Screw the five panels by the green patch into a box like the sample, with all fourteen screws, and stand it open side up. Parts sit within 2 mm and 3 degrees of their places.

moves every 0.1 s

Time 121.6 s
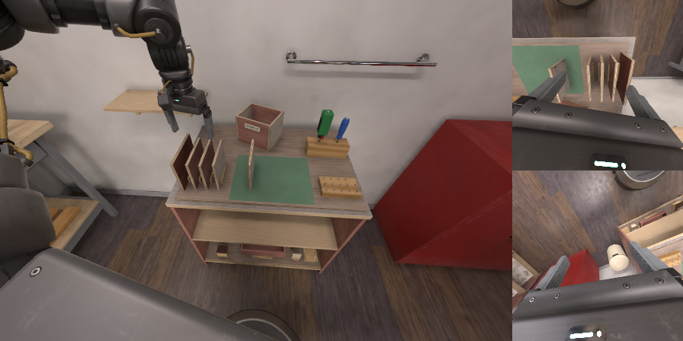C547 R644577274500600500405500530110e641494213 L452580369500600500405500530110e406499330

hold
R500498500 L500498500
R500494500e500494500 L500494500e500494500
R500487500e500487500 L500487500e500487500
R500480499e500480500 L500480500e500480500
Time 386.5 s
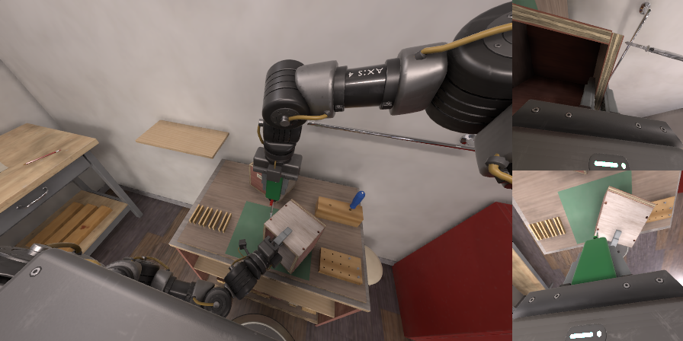C547 R513603334500600501596501471042e565515305 L529648325573500569500400500011e419637285

hold
hold
hold
hold
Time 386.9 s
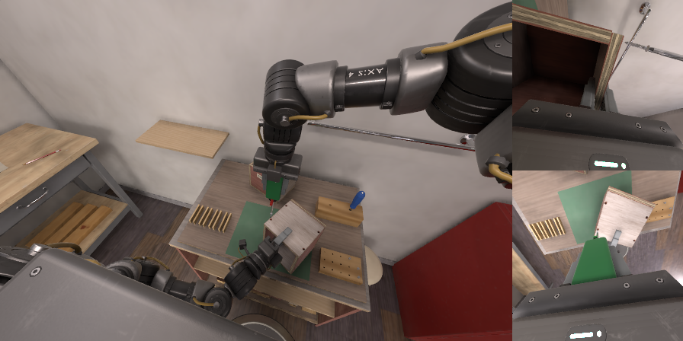C547 R513603334500600501596501471042e565515305 L529648325573500569500400500011e419637285

R501499500
hold
hold
hold
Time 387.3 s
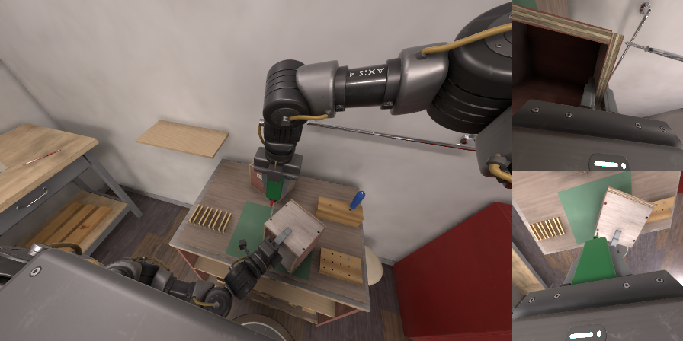C547 R513603334500600501596501471042e565515305 L529648325573500569500400500011e419637284

R500500500
R500502500
R500506500
R500509500
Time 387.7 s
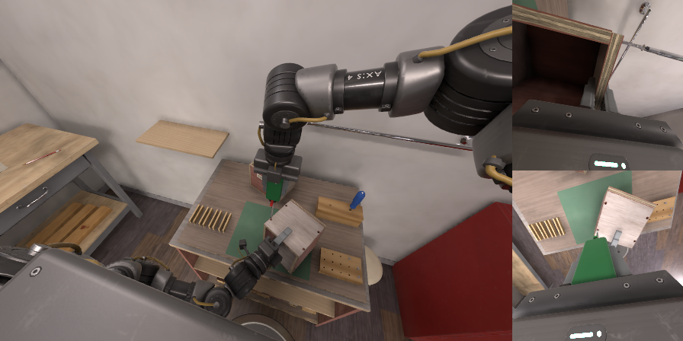C547 R513605334500600501596500471042e565515305 L529648325573500569500400500011e419637285

R500511500
R500510500
R500508500
R500505500
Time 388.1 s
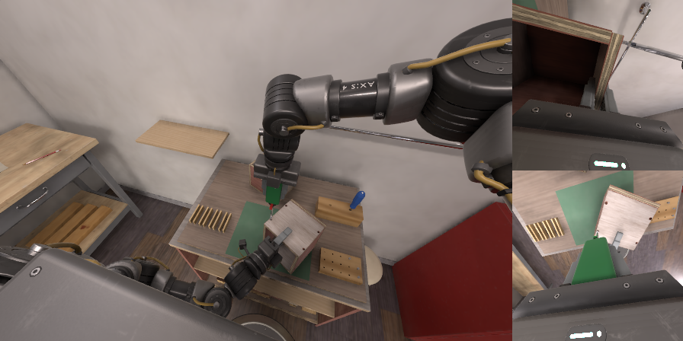C547 R513609334500600501596500471042e565518306 L529648325573500569500400500011e419637284

R500503500
hold
L501501500
R500502501
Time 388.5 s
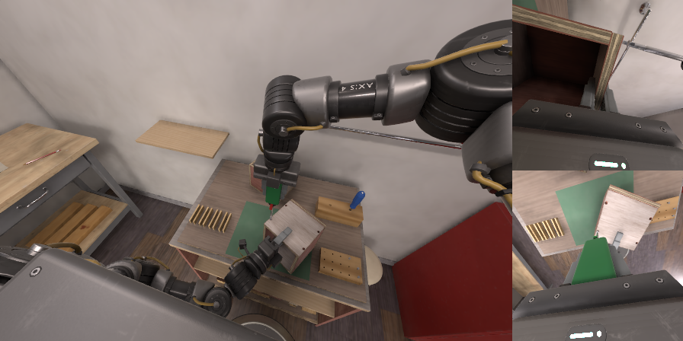C547 R513610334500600501596500471042e565519306 L529648325573500569500400500011e419637285

hold
R500503501
hold
R501504500
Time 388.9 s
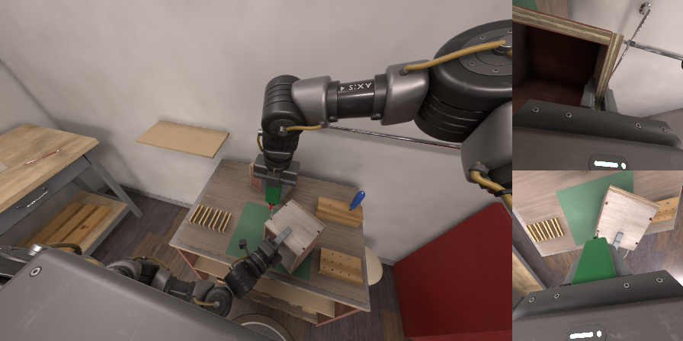C547 R513610335500600501596500471042e564519307 L529648325573500569500400500011e419637285

hold
R501505500
hold
hold
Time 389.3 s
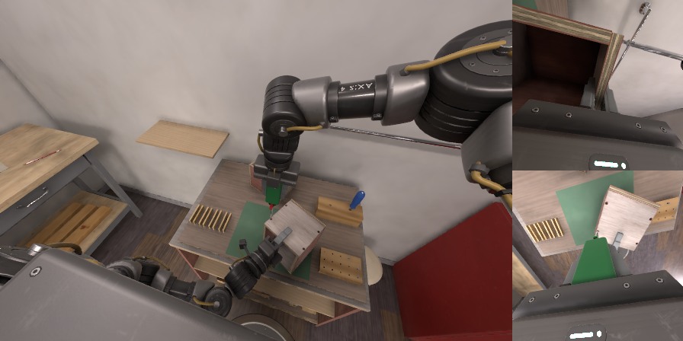C547 R513610335500600501596500471042e564519307 L529648325573500569500400500011e419637285

hold
R500505501
R500506501
R501507501 L501501501
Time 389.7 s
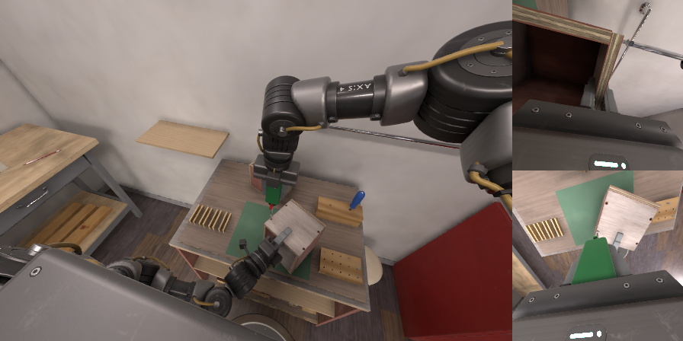C547 R513610335500600501596500471042e564519307 L529648325573500569500400500011e419637285

R501508500
R501509501
R501510501
hold
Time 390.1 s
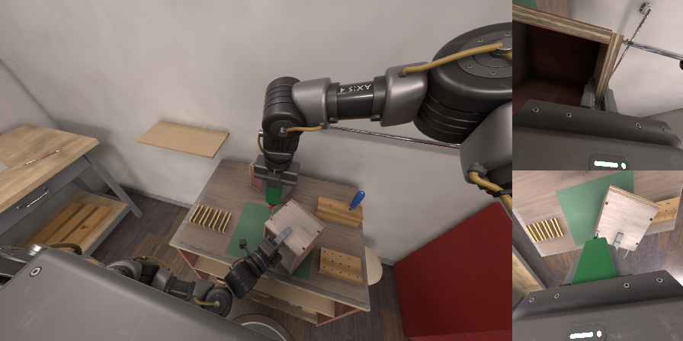C547 R513610335500600501596500472042e564520307 L529648326573500569500400500011e419637285

hold
R501510501
hold
hold
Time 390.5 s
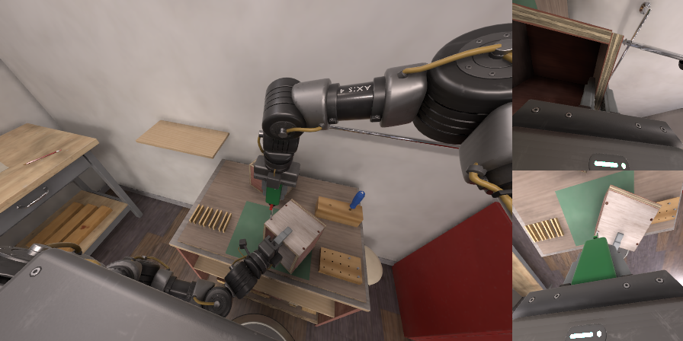C547 R513611335500600501596500472042e564520307 L529648325573500569500400500011e419637285

hold
R501509501
R501509501
R501509501
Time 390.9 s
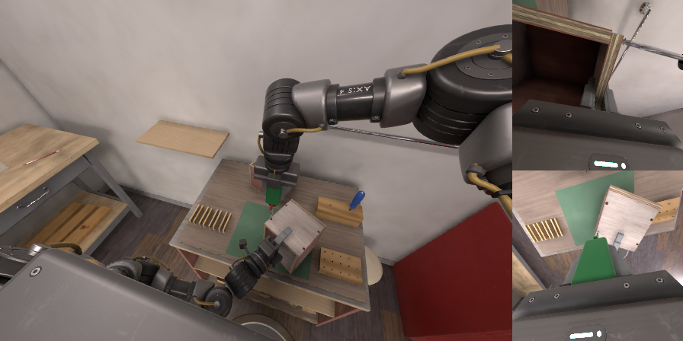C547 R513611335500600501596500472042e564520307 L529648325573500569500400500011e419637285

R500509501
R500510501
hold
hold
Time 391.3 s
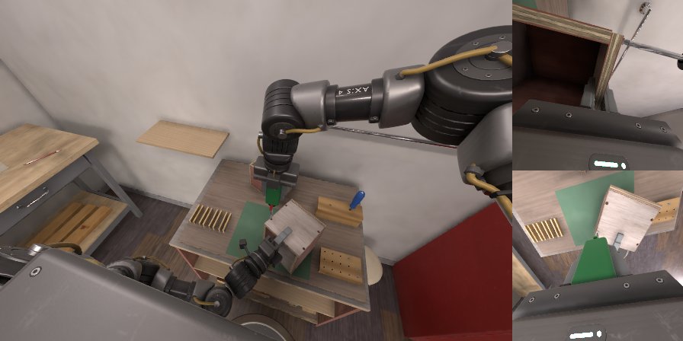C547 R513611335500600501596500472042e564520307 L529648326573500569500400500011e419637285

R501510501
hold
hold
hold
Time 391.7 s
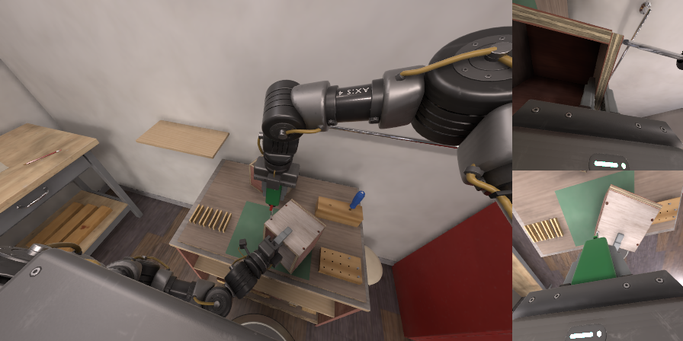C547 R513612335500600501596500472042e564520308 L529648325573500569500400500011e419637285

R501510501
hold
hold
R501510501
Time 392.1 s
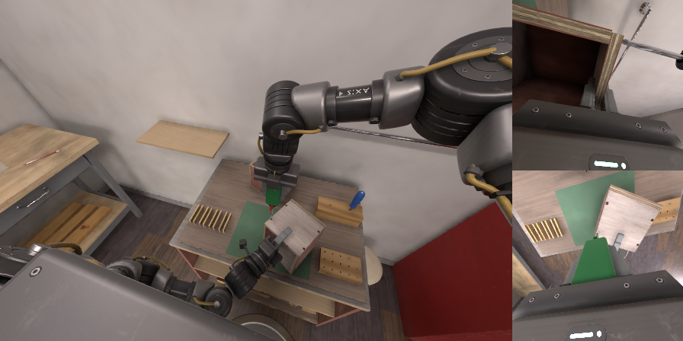C547 R513612335500600501596500472042e564521308 L529648325573500569500400500011e419637285

hold
R501510501
hold
R500510501
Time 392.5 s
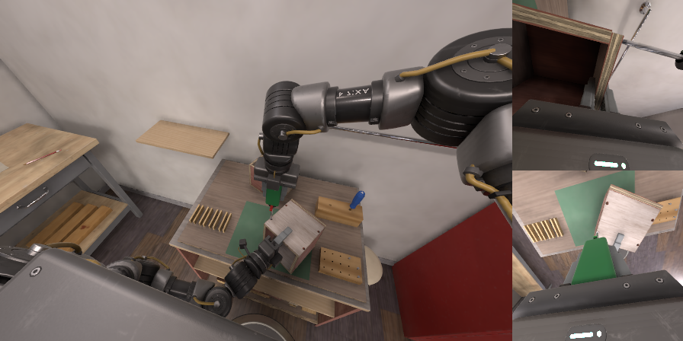C547 R513612335500600501596500472042e564521308 L529648325573500569500400500011e419637285

R500510501
hold
R501510501
R501511501
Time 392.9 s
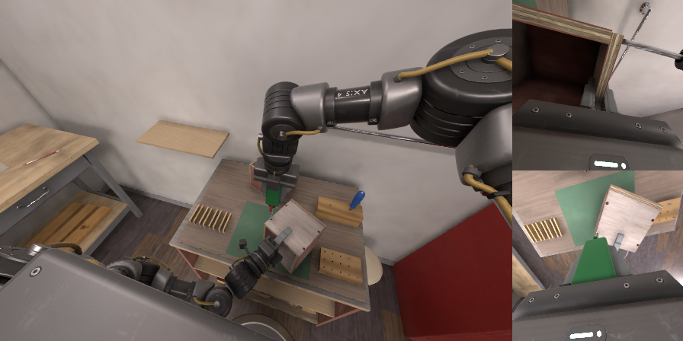C547 R513613335500600501596500472042e564521308 L529648326573500569500400500011e419637285

hold
hold
R501511501
hold
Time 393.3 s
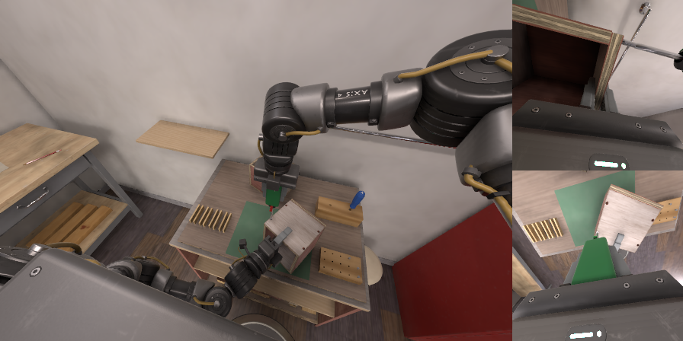C547 R513613335500600501596500472042e564521308 L529648326573500569500400500011e419637285

R501511501
hold
hold
R501511501
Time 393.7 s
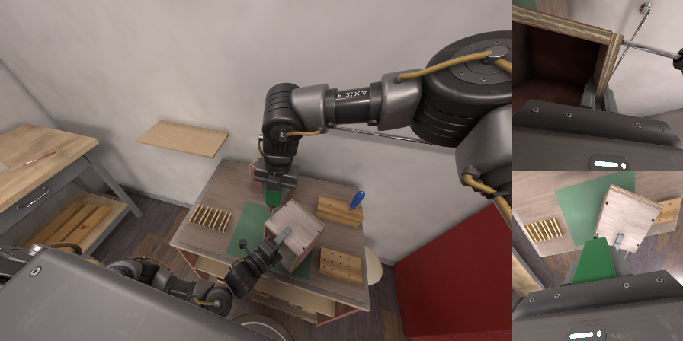C547 R513613335500600501596500472042e564521308 L529648326573500569500400500011e419637285

hold
R501511501
hold
R501511501
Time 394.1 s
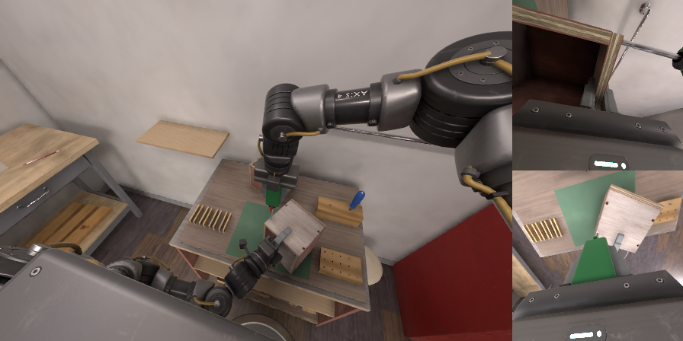C547 R513613335500600501596500472042e564522308 L529648326573500569500400500011e419637285

hold
R501511501
hold
R501511501
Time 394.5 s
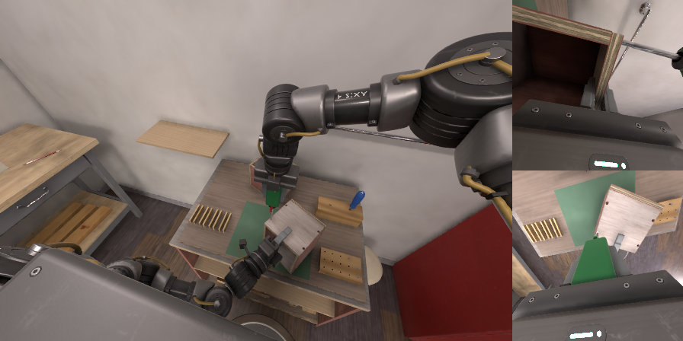C547 R513614335500600501596500472042e564522308 L529648326573500569500400500011e419637285

hold
R501511501
hold
hold
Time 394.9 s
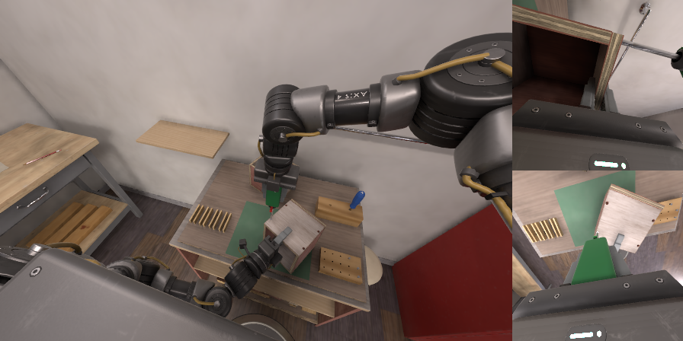C547 R513614335500600501596500472042e564522308 L529648326573500569500400500011e419637285

hold
hold
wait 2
R500507501
R501502500 L501502500
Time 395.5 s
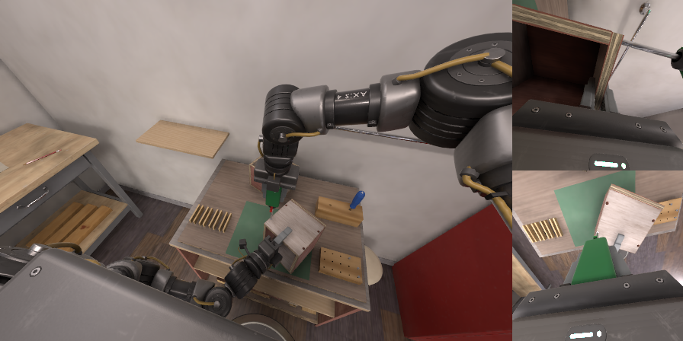C547 R513614335500600501596500472042e564522308 L529648325573500569500400500011e419637285

R504493499
R509484497 L500502499
R523480493e522482493
R537482489e535482491
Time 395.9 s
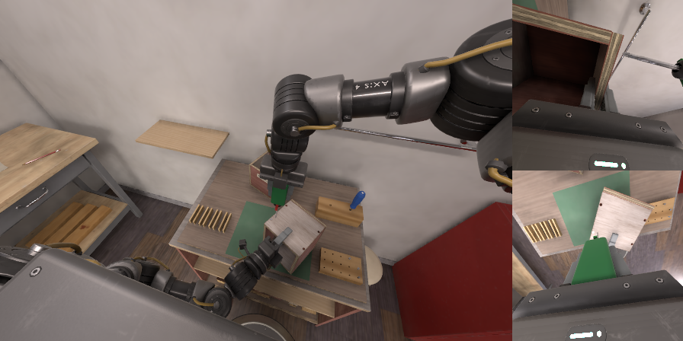C547 R519608332500600501596501471042e569518306 L529648325573500569500400500011e419637284

R549488487e548487489
R556493485e553491487
R558498485e555494484
R559501484e554498482
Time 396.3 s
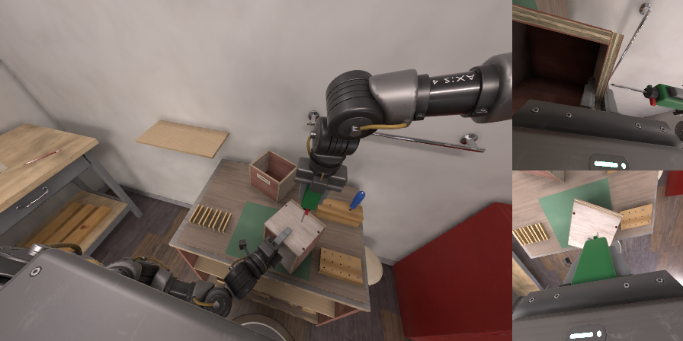C547 R541606327499600501596501471042e590514301 L529648325573500569500400500011e419637284

R558506484e552502480
R557510484e549506479
R555516485e546510479
R554522486e544514479
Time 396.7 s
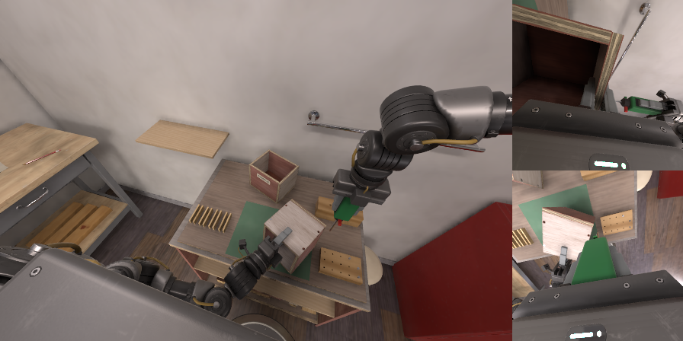C547 R564611321499600501596501471042e610516292 L529648325573500569500400500011e419637284

R551529487e539520481
R546534488e534525483
R540540489e528529486
R534546490e523532489
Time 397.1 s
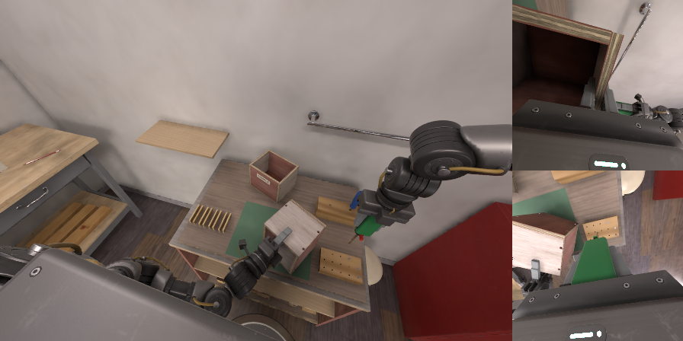C547 R582626316499600501596501471042e625526285 L529648325573500569500400500011e419636284

R527551492e518536493
R521550495e511536497
R515543496e505531500
R508532498
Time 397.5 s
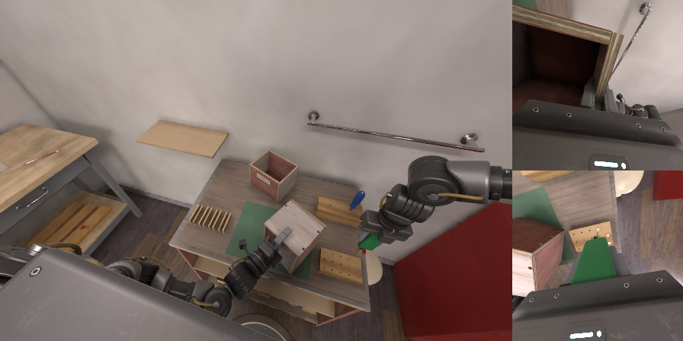C547 R590646314500600500596501471042e630540283 L529648325573500569500400500011e418637284

R503517499
R501507499
hold
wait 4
R499499500
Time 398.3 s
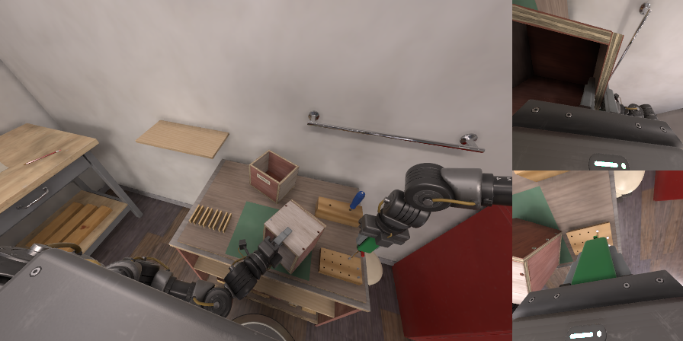C547 R590649313500600501596501471042e630544283 L529648325573500569500400500011e419637284

hold
hold
R500499500
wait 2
R500500500
R500503501
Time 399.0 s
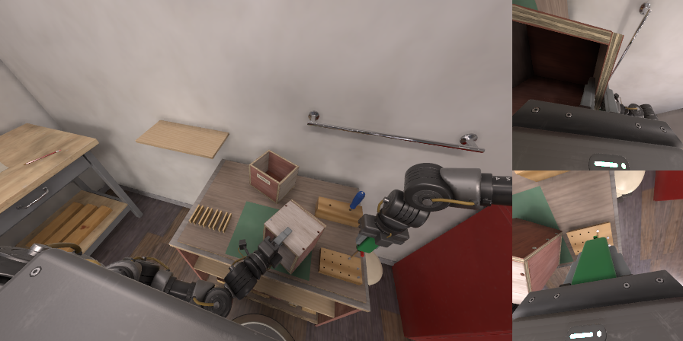C547 R590649314500600501596501471042e630544283 L529648325573500569500400500011e419637284

R501506501
R501508501
R500508500
R500506500 L501502500
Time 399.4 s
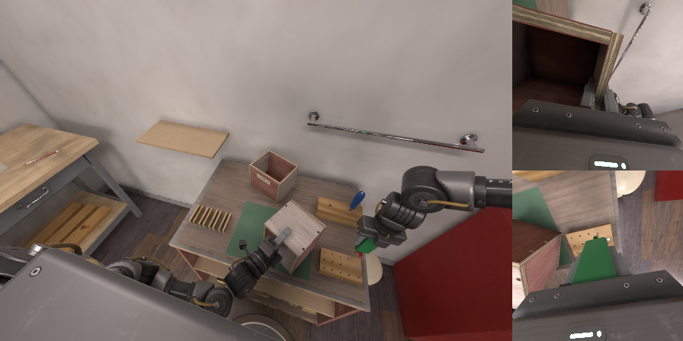C547 R590652314500600501596501471042e630546284 L529648325573500569500400500011e419637284

R500505500
hold
R501503500
R501498499
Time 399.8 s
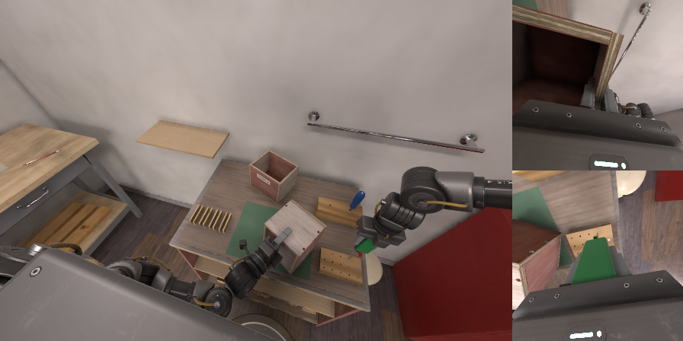C547 R590652314500600501596501471042e630547284 L529648325573500569500400500011e419637285

R501488499
R500475500 L500502499
R497460502
R494451503e497463497
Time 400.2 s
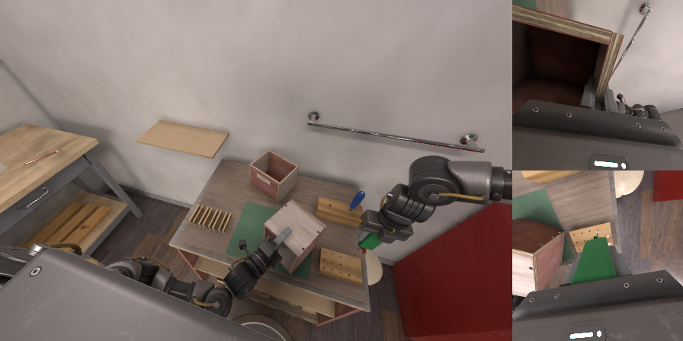C547 R589641314499600501596501471042e631541283 L529648325573500569500400500011e419637284

R489445506
R485444508
R479445512
R474447515
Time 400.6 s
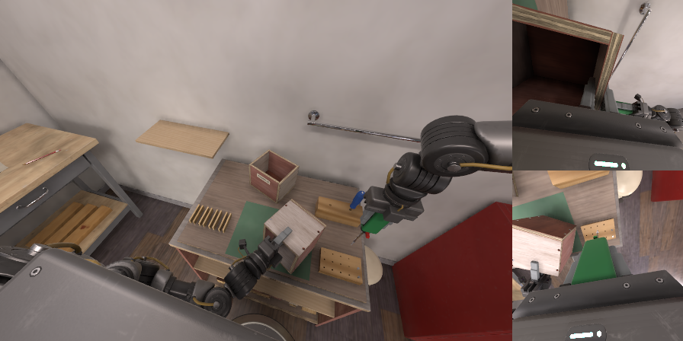C547 R583619318500600501596501471042e627525283 L529648325573500569500400500011e419637285

R468452518
R463458521e466470515
R458466524e460476519
R454473526e456482521
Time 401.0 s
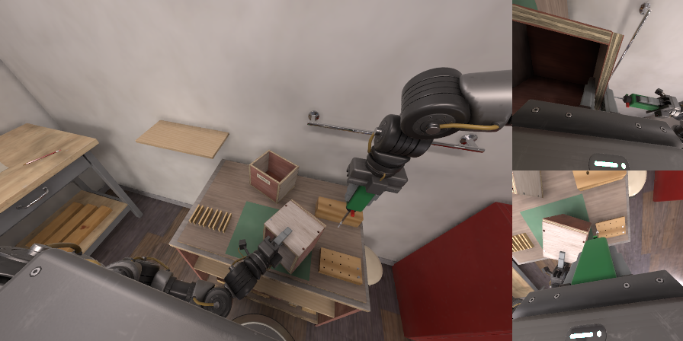C547 R567603327500600501596500471042e614513288 L529648325573500569500400500011e419636284

R451482527e452490523
R449488528e450495523
R448495529e448501523
R449500528e447505521
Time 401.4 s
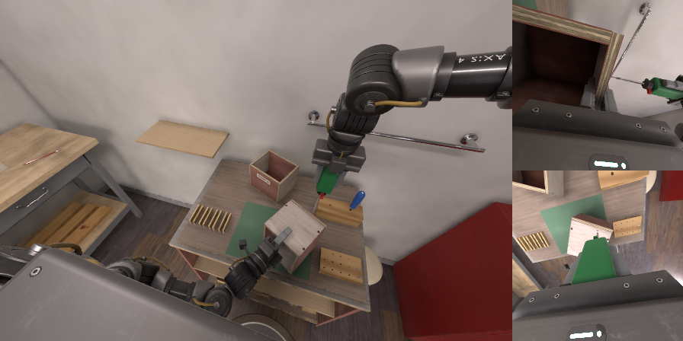C547 R547599338500600500596500471042e594510298 L529648325573500569500400500011e419637284

R450506528e445510520
R455509525e450513516
R466508519e461511511
R479506512e475507506
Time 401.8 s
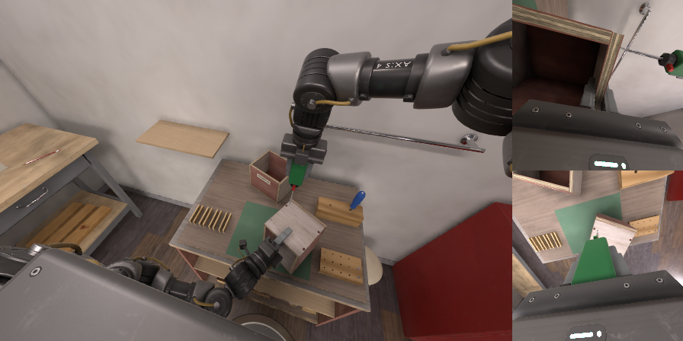C547 R530603347500600500596500471042e574515304 L529648325573500569500400500011e419637284

R492503506e489503502
hold
R501499500
hold
